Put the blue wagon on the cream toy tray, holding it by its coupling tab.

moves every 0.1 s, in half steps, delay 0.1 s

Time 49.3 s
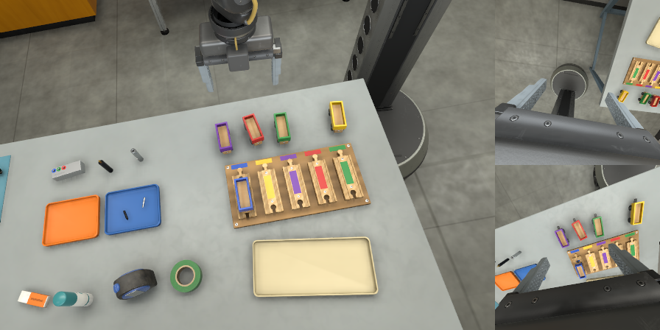C566 R490622346500600500600500506110e467528398 L620595327500600500400500494110e666493364

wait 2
R498500501500498500500
R493502504498496501500
R487504506496494499500
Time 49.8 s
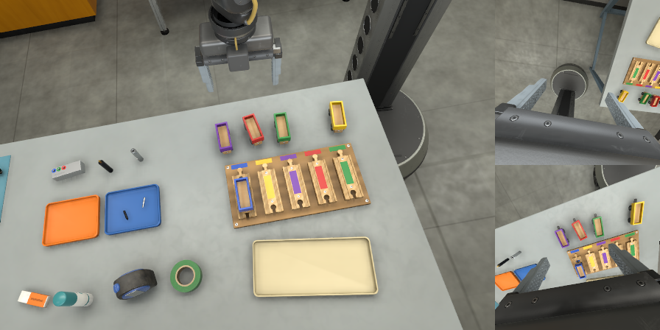C566 R490622346500600500600500507110e467528398 L620595327500600500400500494110e666493364

R484506509496490499500
R480508511496488499500
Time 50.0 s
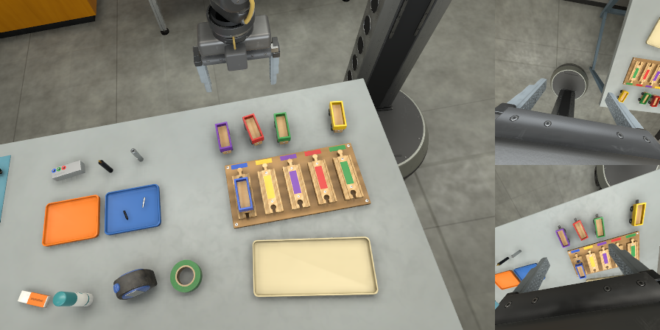C566 R489622347500600499600500509110e466530400 L620595326500600500400500494110e666494364

R480510511496484499500
R482516510496480499500
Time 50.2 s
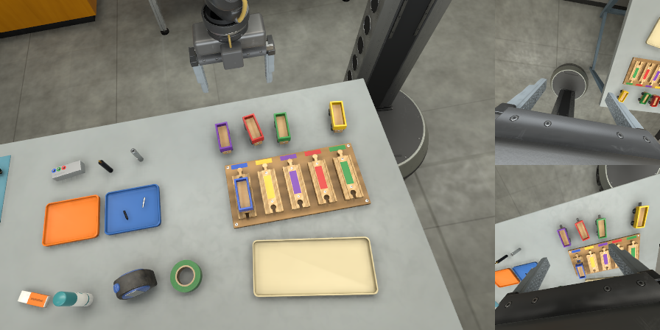C566 R487623348501600497599500513110e465532403 L620595327500600500400500494110e666494364

R486520509494476500500e485536530
R490524508494474500500e482550529
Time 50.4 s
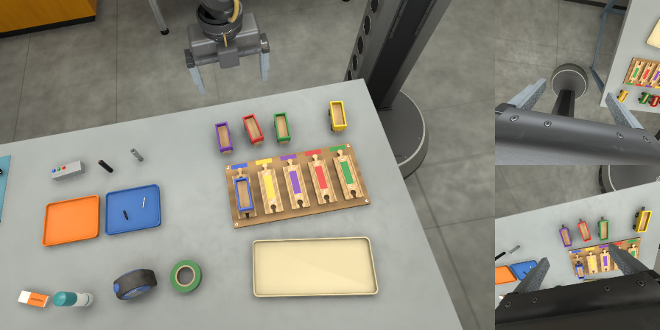C566 R485624349501600496598499520110e463535406 L620595327500600500400500494110e666494364

R496528506493470498500e485554524
R501532502493466498500e487552519
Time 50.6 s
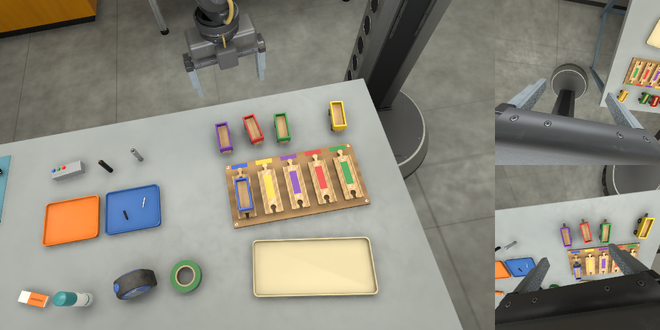C566 R484627350502600493596500529110e461540409 L620595327500600500400500494110e666494364

R509532495494462500500e490554508
R515532489494460500500e491560499
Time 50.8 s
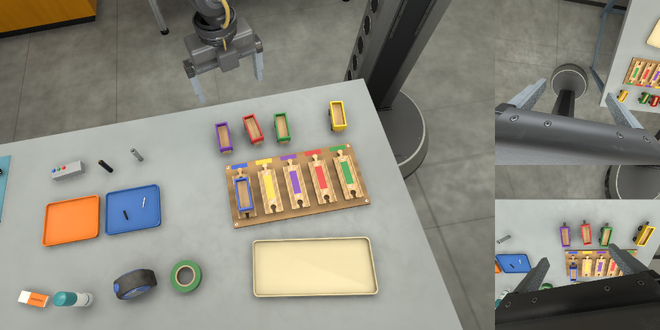C566 R483630350504599491592500540110e460545411 L620595327500600500400500494110e666494364

R520530485494458502500e494558489
R525528479492456502500e495552485
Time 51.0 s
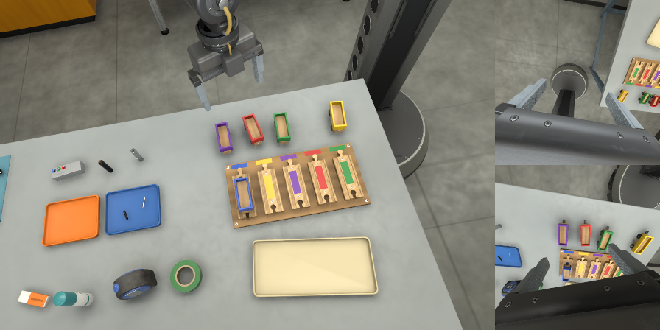C566 R485633349506599489585501553110e459551411 L620595327500600500400500494110e666494364

R526526477493456504500e499548477
R527518472493458504500e502540474
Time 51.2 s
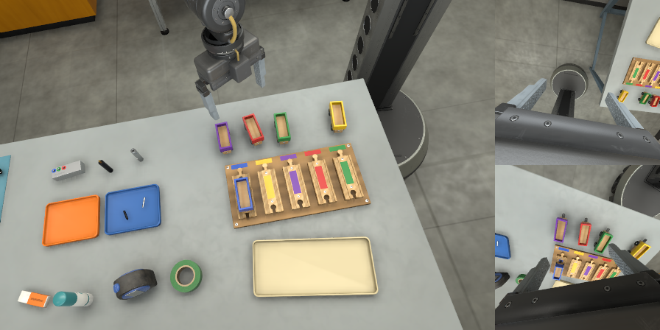C566 R487637347507599488575503566110e459557410 L620595327500600500400500494110e666494364

R527516474493460504500
R525510473494462506500
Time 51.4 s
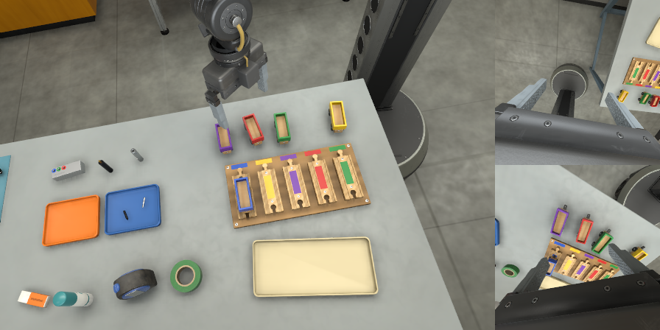C566 R490639344507599487564506577110e459561407 L620595327500600500400500494110e666493364

R523508474494466506500e505522471 Le498500501
R519504475496470506500e504514473
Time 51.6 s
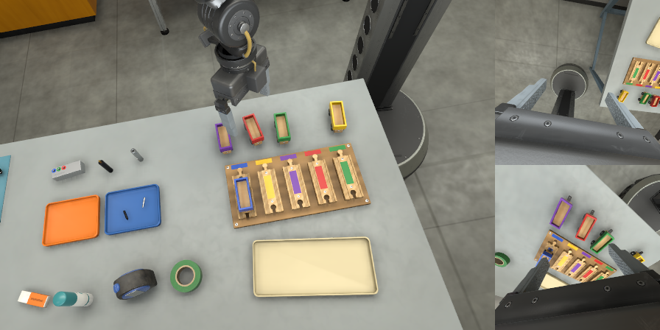C566 R492640342507599485553509585110e459564404 L620595327500600500400500494110e666493364

R516500478496474506500e503506476
R512500484496480506500
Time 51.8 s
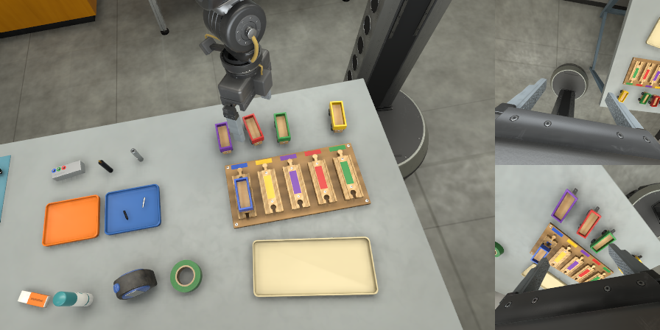C566 R494640339507598484543511589110e460566401 L620595327500600500400500494110e666493364

R510500491497486503500
R505500496
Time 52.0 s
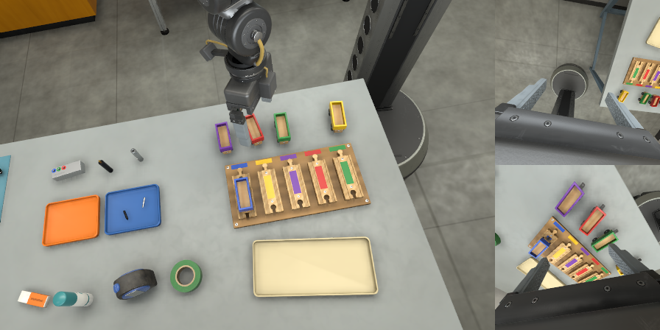C566 R496640337506598483536513592110e460567399 L620595327500600500400500494110e666493364

hold
hold
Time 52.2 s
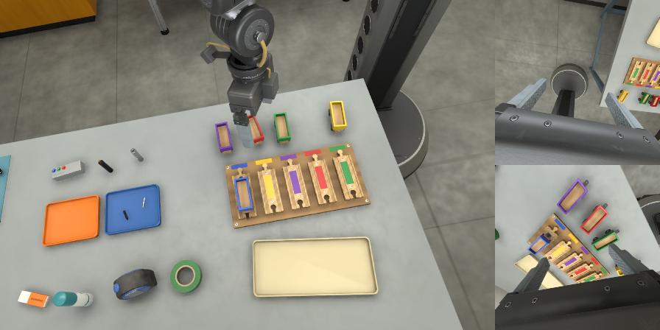C566 R496640337506598483533514593110e461567399 L620595327500600500400500494110e666493364

hold
R499502498501484504460
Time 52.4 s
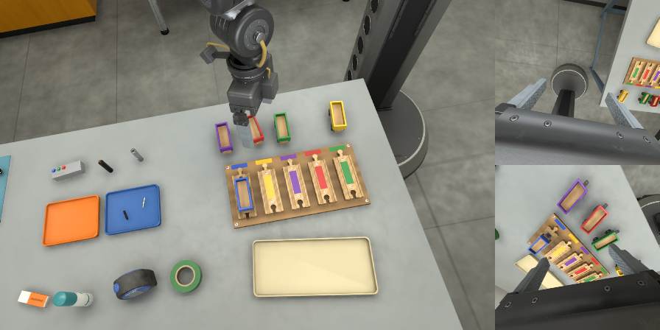C566 R496640337507598483533514593110e461567399 L620595327500600500400500494110e666493364

R496504495504466507460
R490506489506442513460
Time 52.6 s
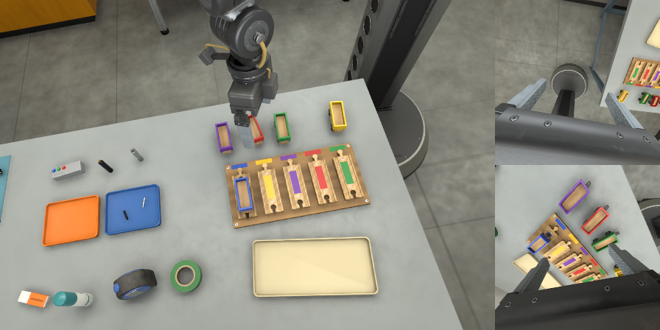C566 R496641336506599484526514596106e461567398 L620595327500600500400500494110e666493364

R486510483505426515460e509500463
R482514476504416518460e509492463
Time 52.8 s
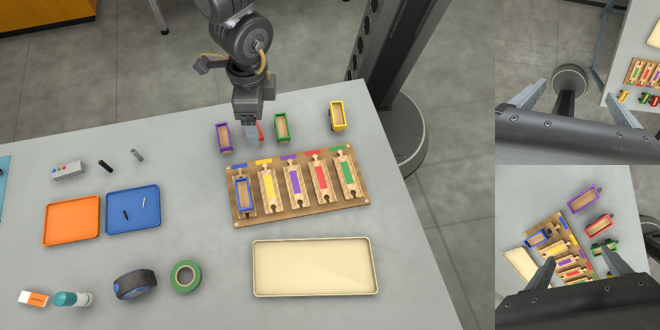C566 R495642335505599488503512599077e461569396 L620595327500600500400500494110e666493364

R478514471500414521460e509490468
R477518469499414521462e508496472
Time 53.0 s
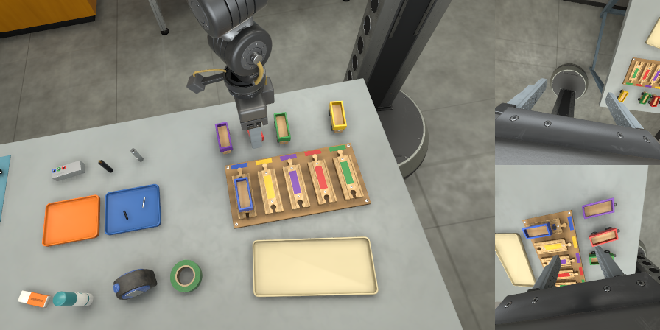C566 R493643332502599490473510596057e462568392 L620595326500600500400500494110e666493364

R476518466496414520500e506498481
R478518465493414517500
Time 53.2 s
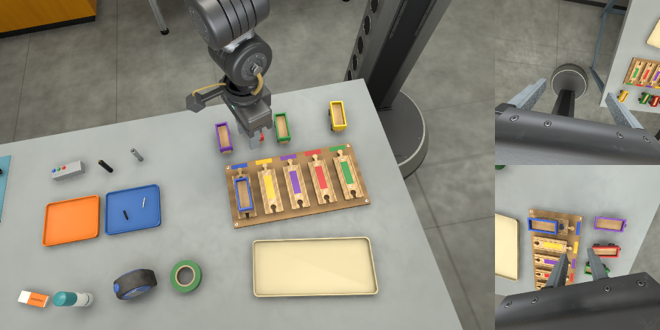C566 R490645329498599489445508583028e463567389 L620595327500600500400500494110e666493364

R479520467488414516500
R480518471486414515500
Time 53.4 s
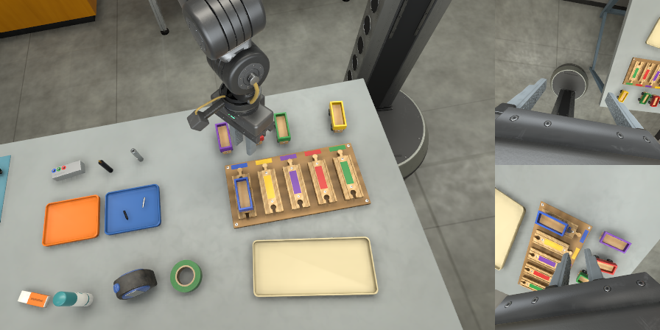C566 R488647325496599486422506562026e464567387 L620595326500600500400500494110e666493364

R485516473485414513500
R491512478483416512500
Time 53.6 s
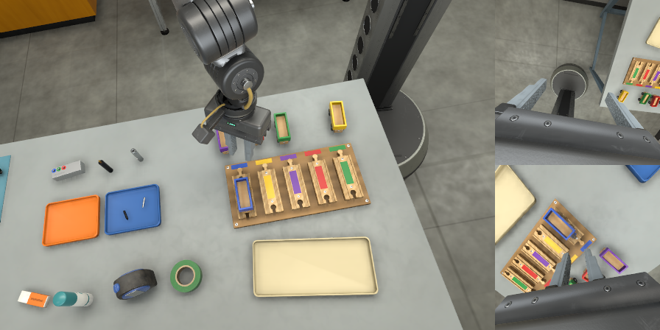C566 R486649322497598480407504536026e463568389 L620595326500600500400500494110e666493364

R494510483482422508500
R497508490487444504500
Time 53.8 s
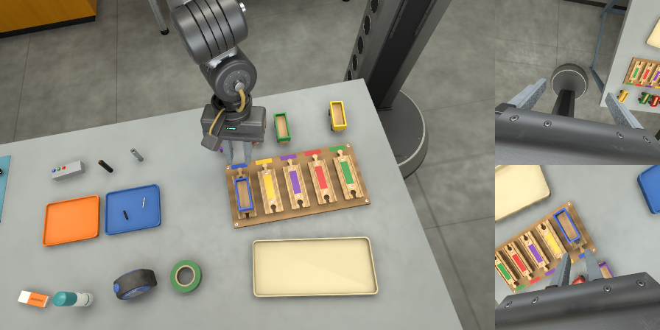C566 R485650320500596474400501507026e463568391 L620595327500600500400500494110e666493364

R498506494492468501500
hold
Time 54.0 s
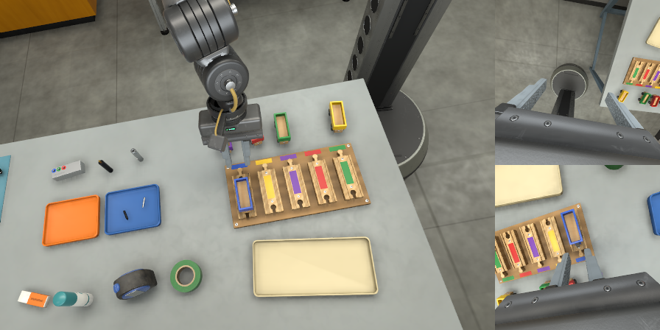C566 R485651319504595470401500489026e462568394 L620595327500600500400500494110e666493364

R501500497498496501500
hold
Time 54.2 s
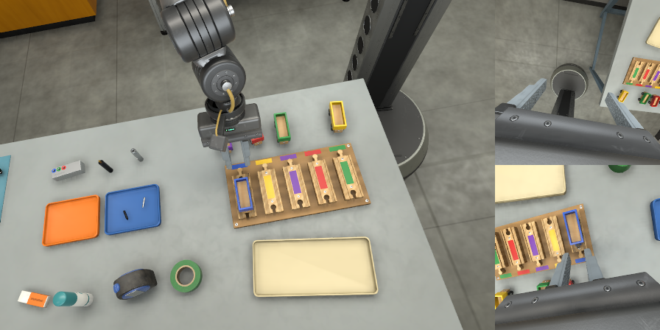C566 R485652319505595469401500486026e462568395 L620595327500600500400500494110e666493364

hold
hold
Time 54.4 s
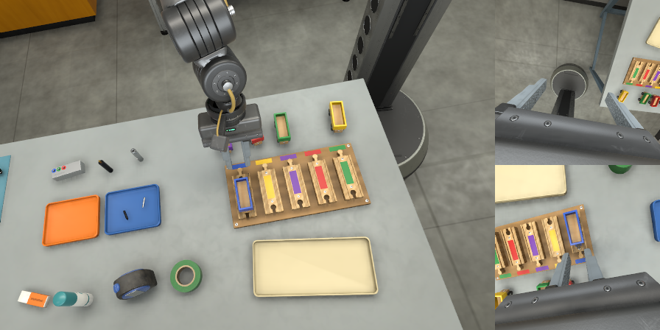C566 R485652319505595469401500485026e462568395 L620595326500600500400500494110e666493364

R499514498
R498530494
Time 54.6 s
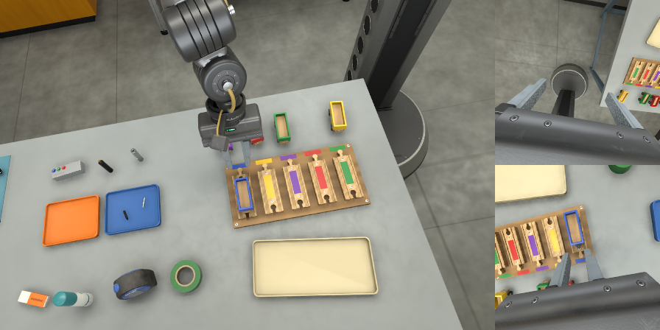C566 R485652319505595469401500485026e462568395 L620595327500600500400500494110e666493364

R499542492502500499500
R500546494
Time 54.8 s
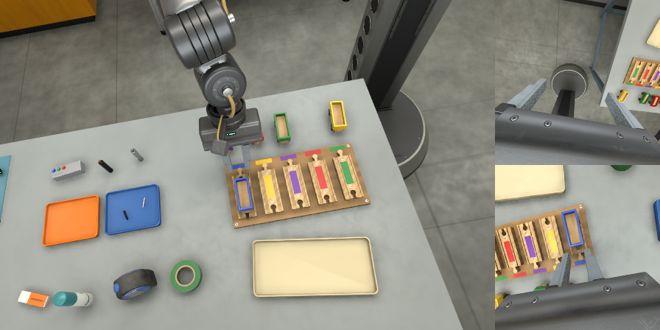C566 R485656318505595469401500485026e462569394 L620595327500600500400500494110e666493364

R499542496
R501532497
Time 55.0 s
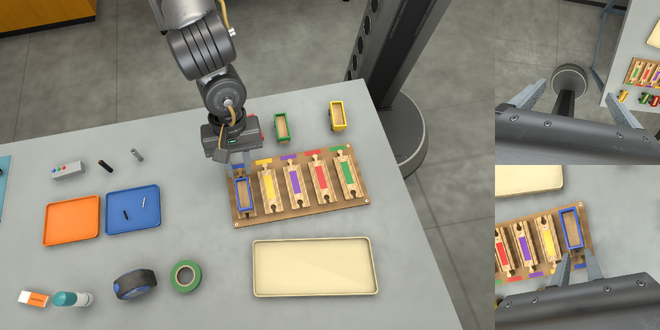C566 R485660317505595470401501485026e463571392 L620595326500600500400500494110e666493364

R502524499
R500516500
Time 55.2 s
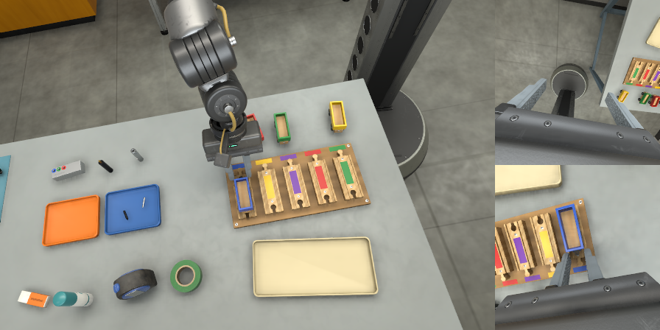C566 R485664317505595470401500485026e463572391 L620595327500600500400500494110e666493364

R500508500
hold
